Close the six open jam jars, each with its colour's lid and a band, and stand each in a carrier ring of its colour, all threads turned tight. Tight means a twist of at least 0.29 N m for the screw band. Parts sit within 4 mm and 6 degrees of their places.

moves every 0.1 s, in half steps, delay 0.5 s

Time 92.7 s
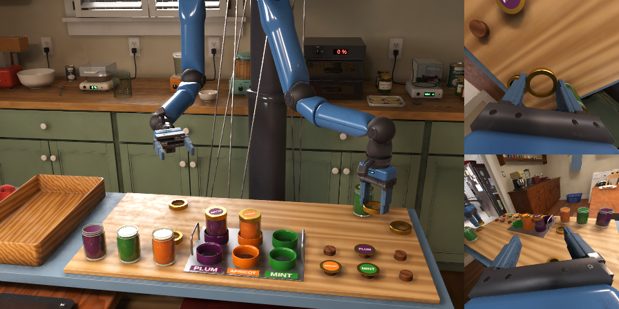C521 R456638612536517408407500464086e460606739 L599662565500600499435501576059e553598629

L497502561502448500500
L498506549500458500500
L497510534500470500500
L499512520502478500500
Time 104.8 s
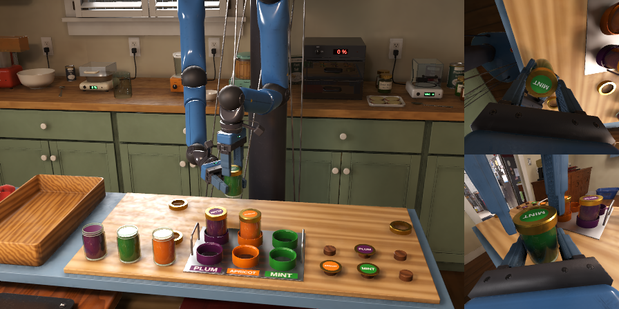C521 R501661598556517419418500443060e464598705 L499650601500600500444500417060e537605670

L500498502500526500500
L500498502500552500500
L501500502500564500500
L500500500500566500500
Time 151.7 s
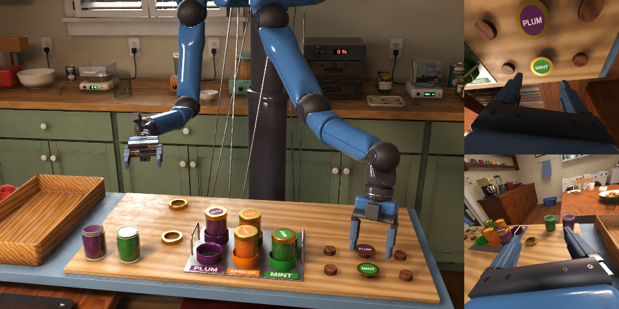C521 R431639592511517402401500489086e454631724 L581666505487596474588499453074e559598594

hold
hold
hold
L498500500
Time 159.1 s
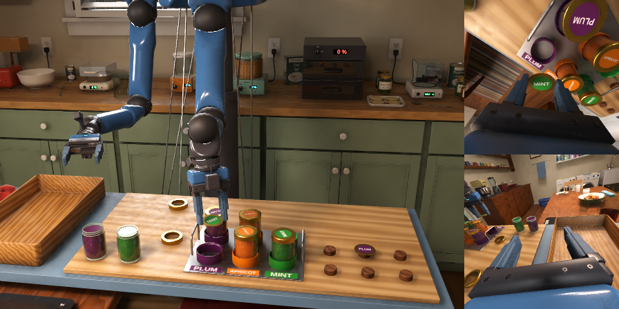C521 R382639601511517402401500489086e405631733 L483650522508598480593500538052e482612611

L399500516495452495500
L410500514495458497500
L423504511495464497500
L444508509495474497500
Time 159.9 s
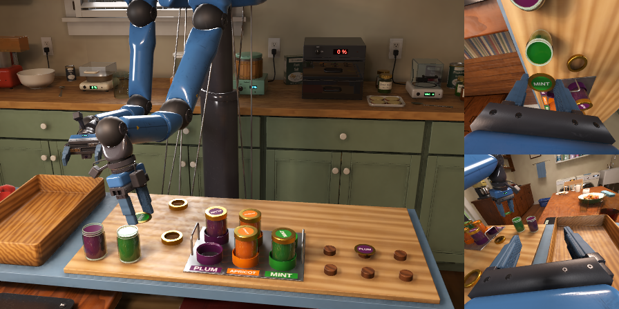C521 R382639601511517402401500489086e405631733 L438650528526596489546498589052e457604608

hold
hold
hold
hold
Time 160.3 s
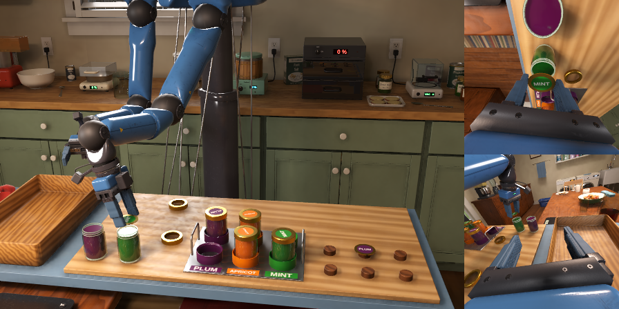C521 R382639601511517402401500489086e405631733 L432652529529595489534500594052e451600606

L497514503
L495526505
L495528503
L498522501
L500512500
L500504500
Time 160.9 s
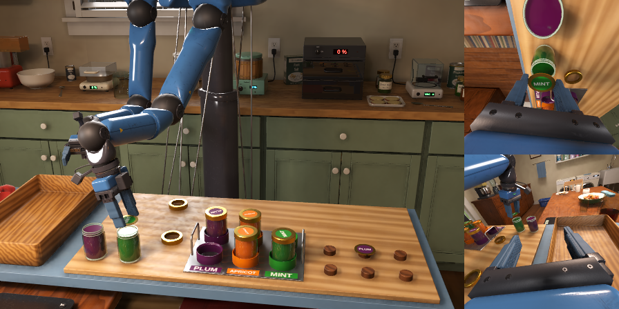C521 R382639601511517402401500489086e405631733 L431653529529595489535500594052e451600606

hold
hold
L500502500500500500526
hold
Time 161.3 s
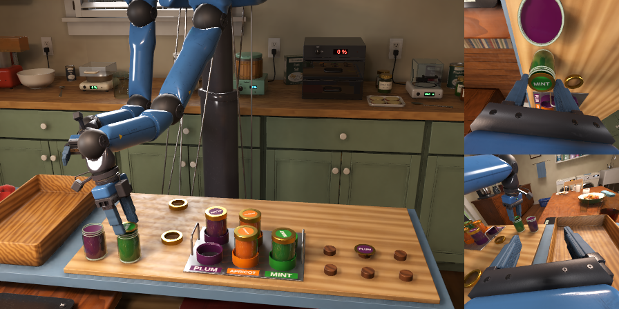C521 R382639601511517402401500489086e405631733 L431658529529595490535500594052e450600607

hold
hold
hold
hold
L503494503500498500500
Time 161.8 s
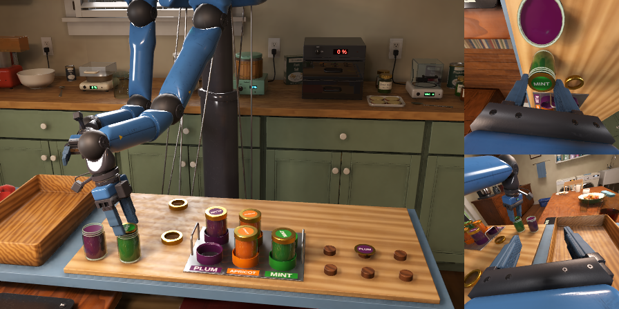C521 R382639601511517402401500489086e405631733 L431658529529595489535500594052e450600607

L512478511499488506500
L523466522497476512500
L546474538496466516500
L565492554498462518500
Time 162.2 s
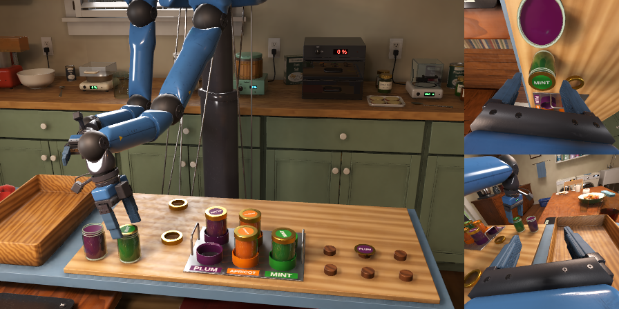C521 R382639601511517402401500489086e405631733 L431659529529595489535500594078e450600607

L574508560499458520500
L572520559499458518500
L562536555502458517500
L552548546504460517500
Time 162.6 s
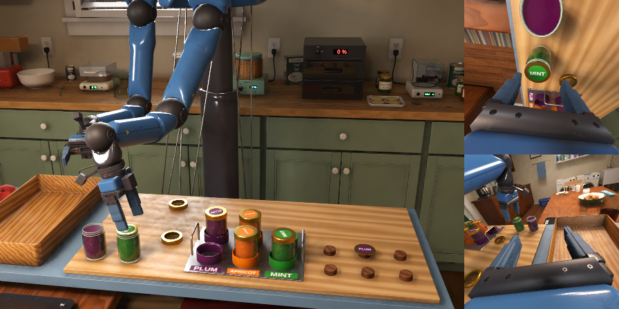C521 R382639601511517402401500489086e405631733 L434654533524597491522504597078e453604609

L535556532502466515500
L518556517503472511500
L506548508504478507500
L501534502502484507500
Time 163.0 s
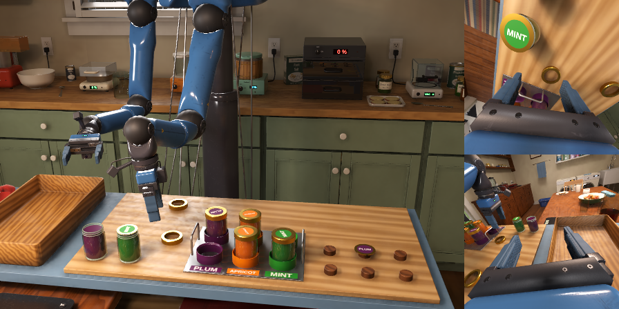C521 R382638601511517402401500488086e405631733 L449657546512599495490506599078e465617621

L500518502
L500504502500498500500
hold
hold
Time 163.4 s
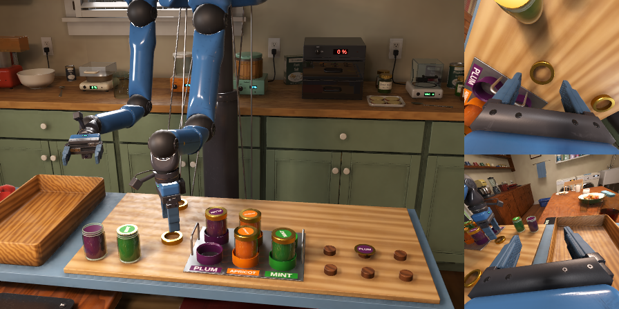C521 R382639601511517402401500489086e405631733 L456669552502600499466501594078e472623629

hold
L500518498
L499534498
L498534500
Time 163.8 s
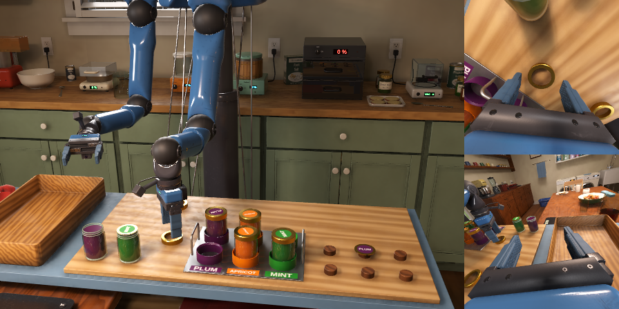C521 R382639601511517402401500489086e405631733 L456672552500600500461500592078e473623629

L500526500
L500514500
hold
hold
L500498502500500502460
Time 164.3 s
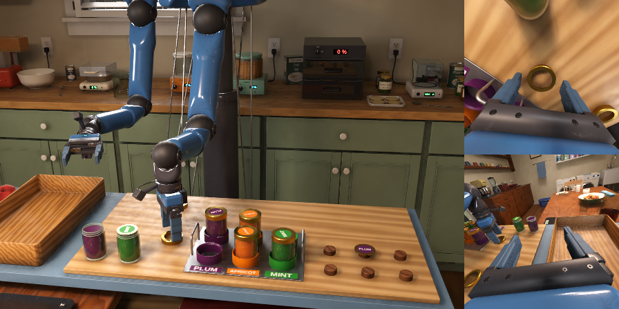C521 R382639601511517402401500489086e405631733 L456676552500600500461500592078e473623629

L500500502500500502460
L502500500500500500460
hold
L500498500500500500460
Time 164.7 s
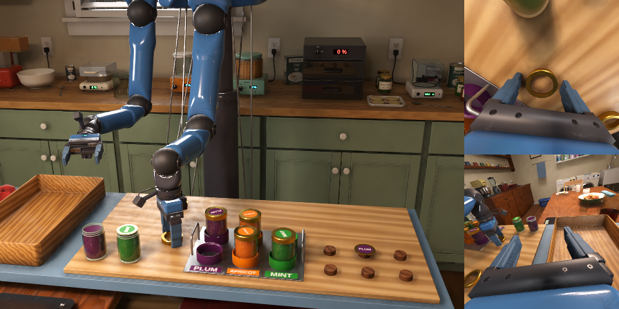C521 R382639601511517402401500489086e405631733 L456679552500600500461500592078e473623629

L500500500500500500490
L500496500500498500490
L500470500500490500490
L498442500500482500500
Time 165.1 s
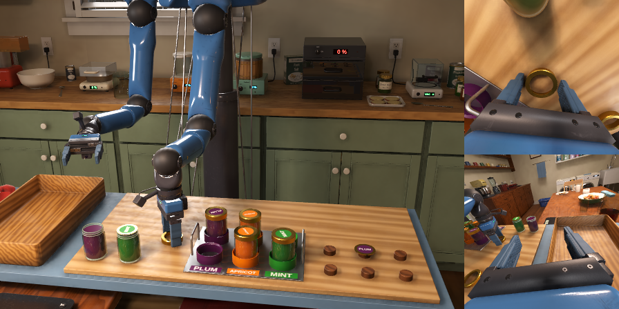C521 R382639601511517402401500489086e405631733 L456679552500600500461500592063e473624630

L495420497500476500500
L488410491500470500500
L466422471500468500500
L444442451502468500500
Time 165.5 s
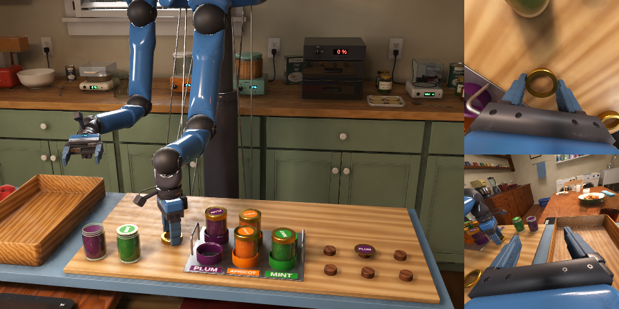C521 R382639601511517402401500489086e405631733 L456678552500600500459500591059e473624630

L431460439502468500500
L429470439500470500500
L436476445500472500500
L446480453498476501500
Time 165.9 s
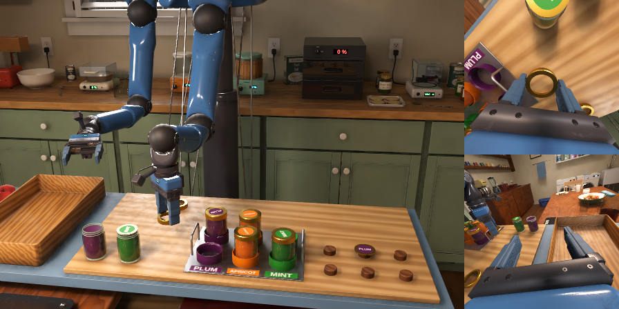C521 R382638601511517402401500489086e405631733 L453661550500600499442501581059e472622627

L459492465498482501500
L475502477498488501500
L486506488
L495506497500498500500
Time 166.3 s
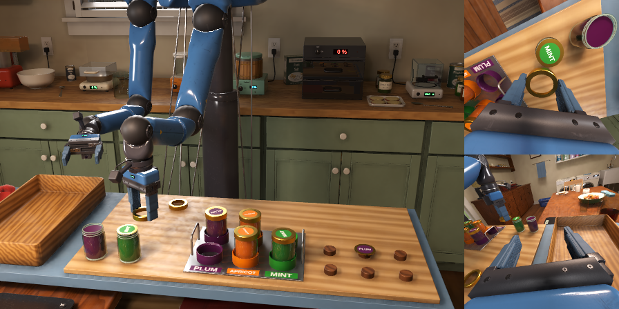C521 R382639601511517402401500489086e405631733 L439653537500600500424500565059e464611613

L500504500
hold
hold
L500500500
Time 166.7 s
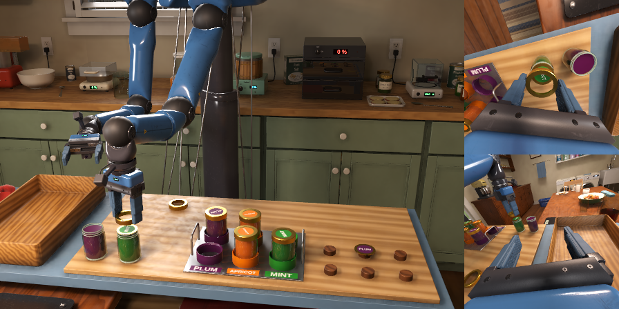C521 R382639601511517402401500489086e405631733 L431651530500600500417500555059e459602605

hold
hold
hold
hold
hold
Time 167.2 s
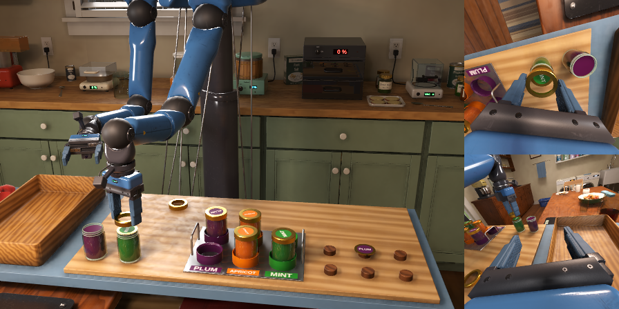C521 R382639601511517402401500489086e405631733 L431652530500600500416500555059e458602604

L500514500
L500530500500502500500
L500534500
L500528500
L500516500
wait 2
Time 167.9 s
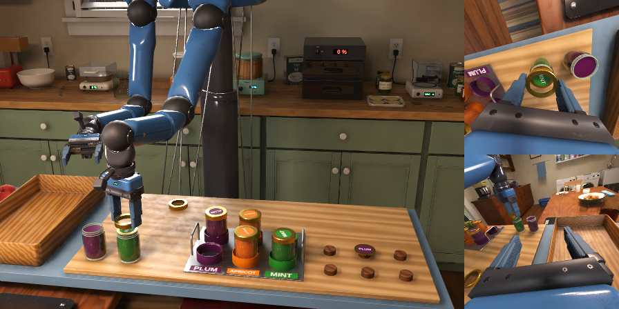C521 R382639601511517402401500489086e405631733 L430655530500600500416500555059e458602604

L500502500500518500500
L500502500500552500500
L500504500500576500500
L500504500500584500500
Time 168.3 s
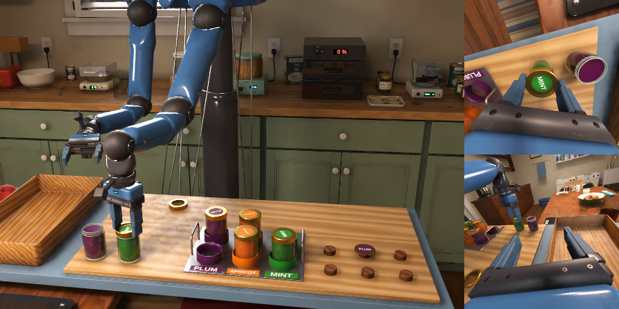C521 R382639601511517402401500489086e405631733 L430660530500600500417500555059e458602605

L500504500500586500500
L500504500500584500500
L500506500500584500500
L500506500500584500500
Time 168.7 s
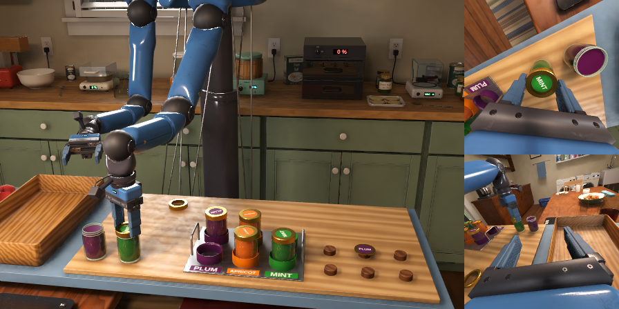C521 R382639601511517402401500489086e405631733 L430660530500600500434500575059e458602605

L500504500500584500500
L500504500500584500500
L500504500498586500500
L500504500498586500500
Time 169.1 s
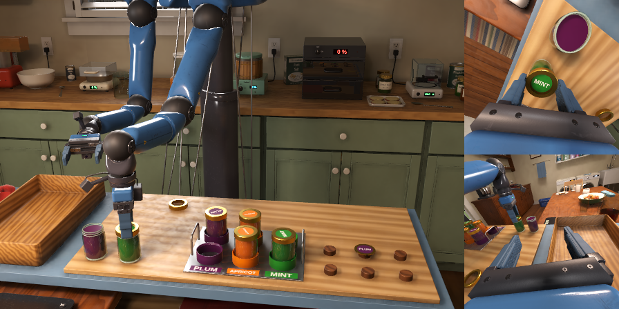C521 R382639601511517402401500489086e405631733 L430660530500600500492500600059e458602604

L500504500500584500500
L500504500500584500500
L500504500500584500500
L500504500500584500500
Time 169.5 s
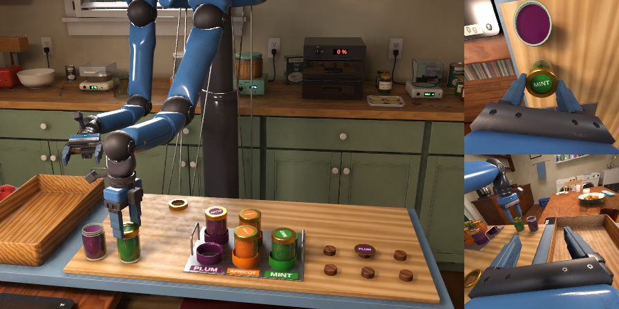C521 R382639601511517402401500489086e405631733 L430660530500600500553500585059e458602604

L500504500500584500500
L502506500500584500500
L502504500500584500500
L502504500500586500500
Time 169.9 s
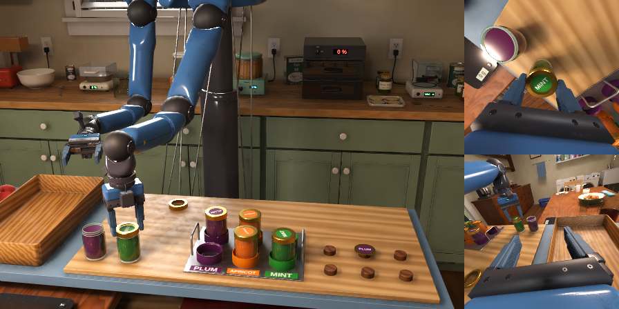C521 R382639601511517402401500489086e405631733 L430660530500600500594500535059e458602604

L502506500500584500500
L500506498498584500500
L500506498498584500500
L502506499500584500500
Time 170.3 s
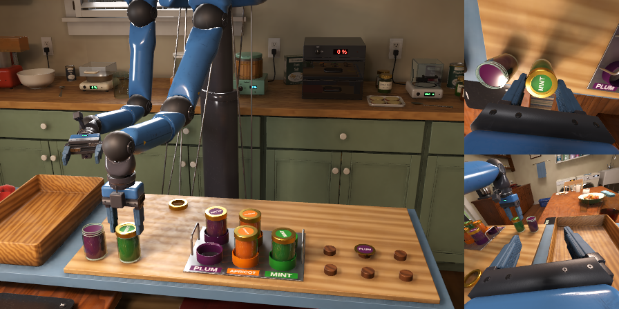C521 R382638601511517402401500489086e405631733 L430660530500600500596500473059e458602604

L502504499500584500500
L502504499498584500500
L500506498498584500500
L500506498498586500500
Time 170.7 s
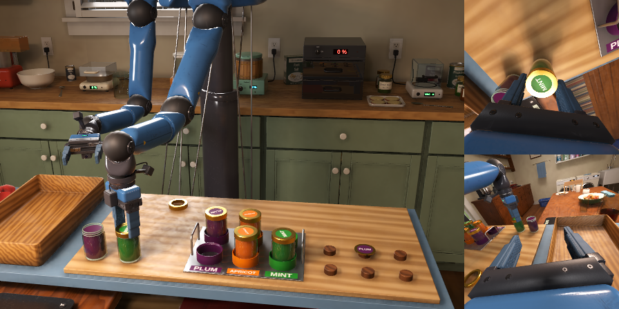C521 R382638601511517402401500489086e405631733 L430660530500600500560500420059e458602604

L502504499498586500500
L500504498498584500500
L500506498498584500500
L500506498498584500500
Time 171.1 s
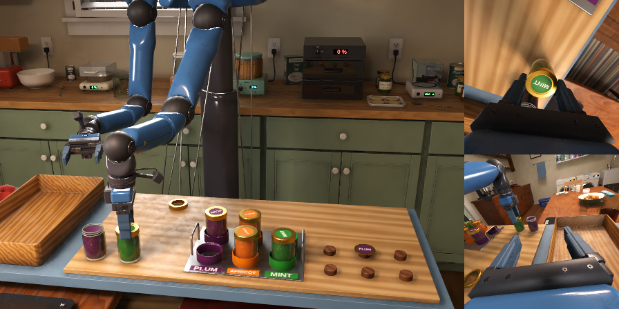C521 R382639601511517402401500489086e405631733 L430661530500600500501500400059e458602604

L500504498498584500500
L500504498498584501500
L500506498500584502500
L500506498500584500500
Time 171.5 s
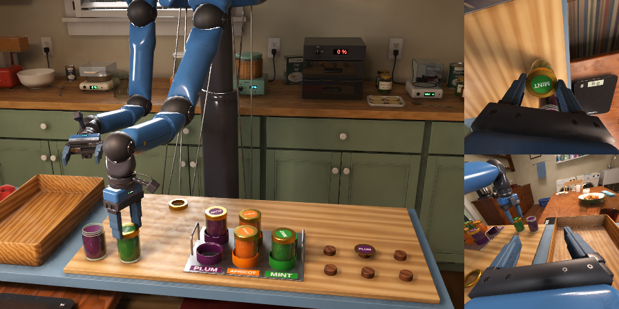C521 R382638601511517402401500489086e405631733 L430661530500600500440500420059e458602604

L500506498498576500500
L500506498500546502500
hold
L500504500500502500500
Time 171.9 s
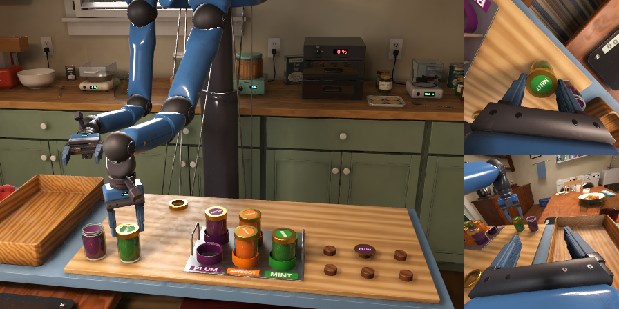C521 R382638601511517402401500489086e405631733 L430661530500600500404500471059e458602605

hold
hold
R500498500
R500488500e500488500 L500494500e500488500
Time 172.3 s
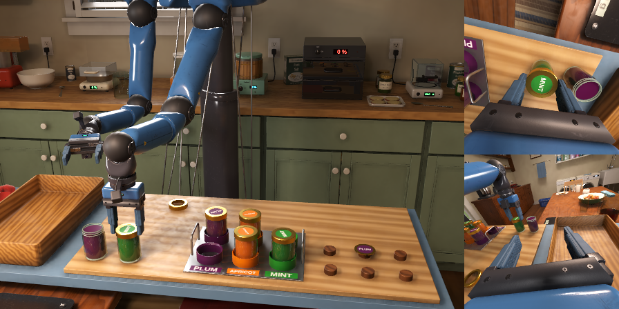C521 R382638601511517402401500489086e405631733 L430661530500600500401500515059e458602604

R500474498e500472500 L500476500e500472500
R500458500e500460500 L500456498e500460498
R501450502e500458500 L500444500e500456498
R501448502e500458500 L500444502e500458500
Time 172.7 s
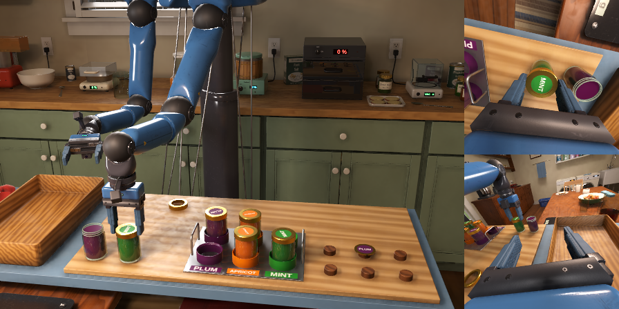C521 R382638601511517402401500489086e405631733 L430661530500600500401500515059e458602605

R501454502e500460500 L500450502e500460500
R500468502e500460500 L500464500e500460500
R500486500e500472500 L500482500e500470500
hold
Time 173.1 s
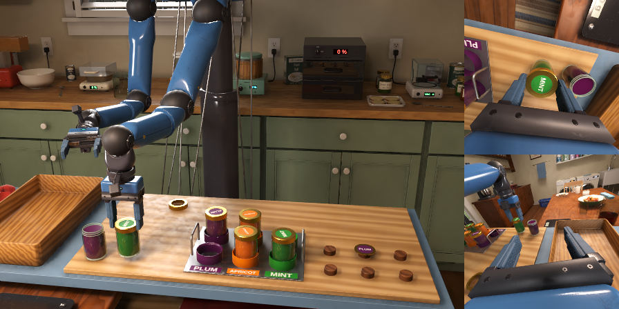C521 R382631600511517402401500489086e405625733 L430655529500600500401500515059e458597605

hold
hold
hold
L504484517500474500500
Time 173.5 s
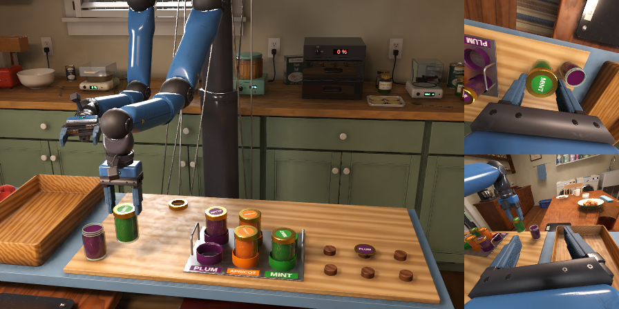C521 R382623601511517402401500489086e405616733 L430646530500600500401500515059e458588605

R500498502 L505474536500448502500
L506480549500438502500
L509492556500436500500
L508500558500436500500
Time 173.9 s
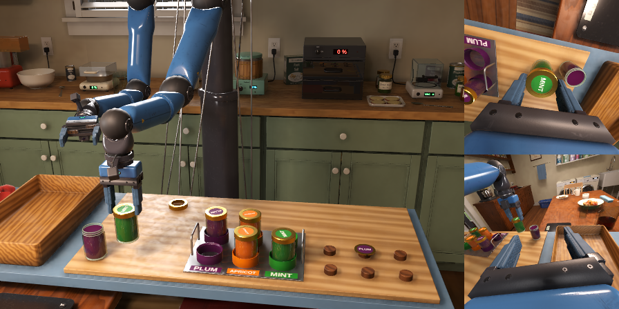C521 R382623601511517402401500489086e405615733 L430646529500600500401500515059e458586605

L508504558500436502500
L508506558500438502500
R504502501 L506506557500438502500
R524516502500496500500 L506506557501436502500
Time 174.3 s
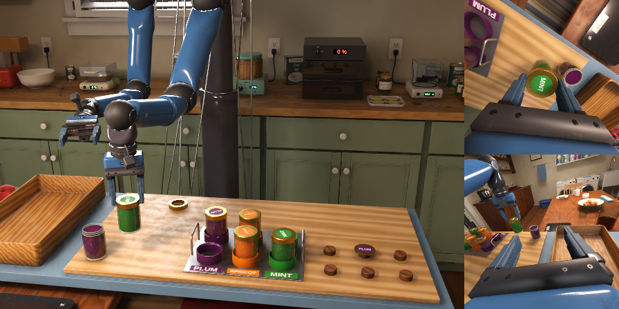C521 R382623601511517402401500489086e405615733 L431643537499600499403499477059e460593611

R549534502500492502500 L508506558501436502500
R570548501500490502500 L509506556501436502500
R584556503500488502500 L509506556500436502500
R588560504500488502500 L508506558501438502500
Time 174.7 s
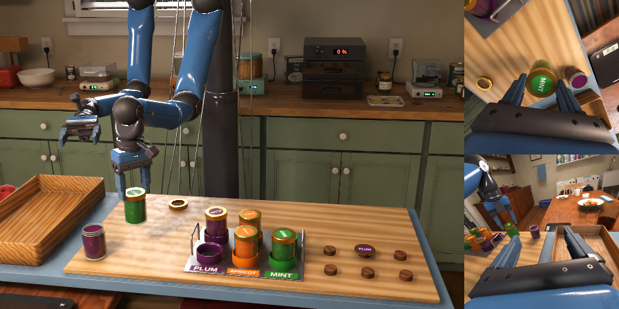C521 R382623601511517402401500489086e405615733 L433644550499600498425497434059e463602622

R588560504498486501500 L508506558501438502500
R588560504498486501500 L507506555501436502500
R586560501498486501500 L507508555501436502500
R586560501498486501500 L507506553501440502500
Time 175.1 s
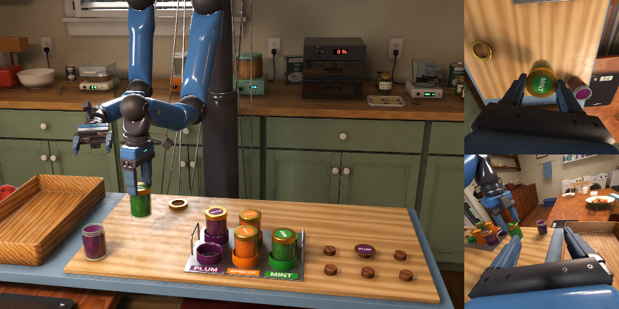C521 R394631601517517403402499482086e407615734 L434646563498600497465496406059e467608633

R583558498498488501500 L506504549501444502500
R576550484498492501500 L506504543500452502500
R565540465498494501500 L505504536500460502500
R547528446 L504502526501470502500
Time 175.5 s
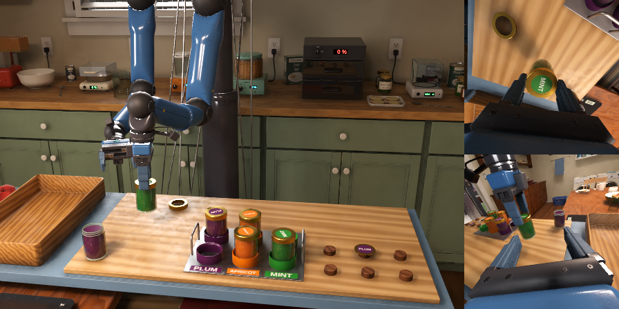C521 R414645601527516405404497473086e409615734 L436647575498600496514497401059e470613644

R531516434 L502502517501480502500
R522510439 L502500509500490502500
R515508456
R509504480
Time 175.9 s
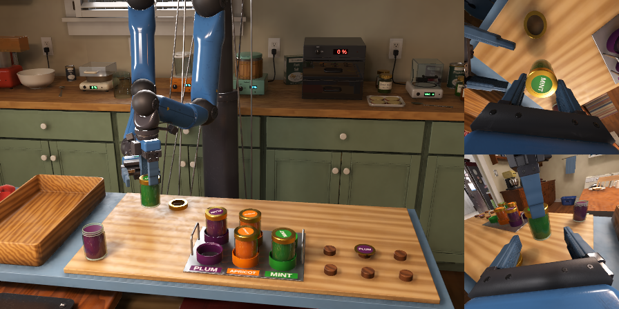C521 R431657599533514407406496466086e412614727 L437649586498600495551497414059e474615654

R503500495 L500496502500500500500
R500500502
hold
hold
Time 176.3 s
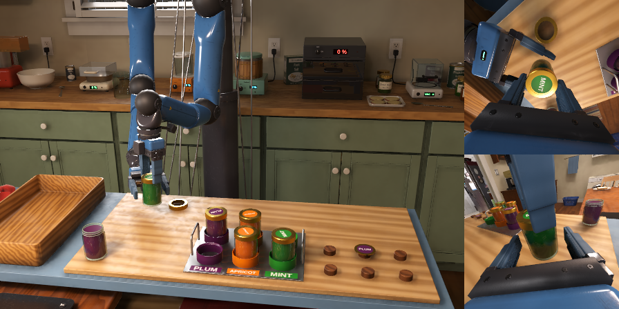C521 R438661586534513407406496465086e414606707 L438650589497600495562498422059e476616658

hold
hold
R498500500
hold
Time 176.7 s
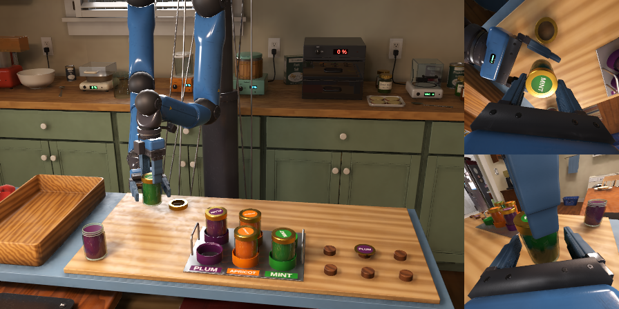C521 R439661584534514407407496465086e415602701 L438650589497600495562498422059e476616658

hold
hold
R502498500500500500460
R504498501500500500460
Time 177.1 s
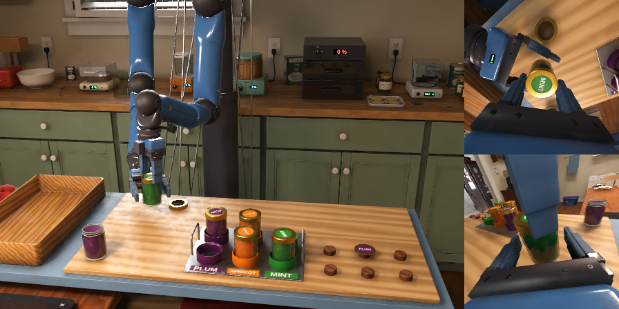C521 R439661584534514407407496465086e415602701 L438650589497600495562498422059e476616658

R504500501500500500460
L500498502500504500500
R500498502500500500460 L500498502499526498500
R500498502500500500460 L500496500499548498500
R502498500500500500490 L500496500499558498500
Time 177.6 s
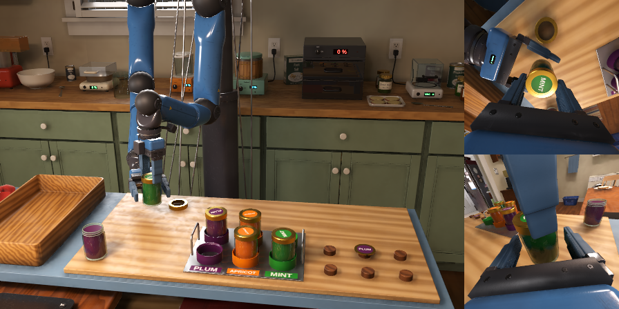C521 R439661584534514407407496465086e415602700 L438650589497600495562498422059e476616658

R502498500500500500490 L500498500499558498500
R501500502500500500490 L500498500499542498500
L500498500498526500500
L500498500498522500500
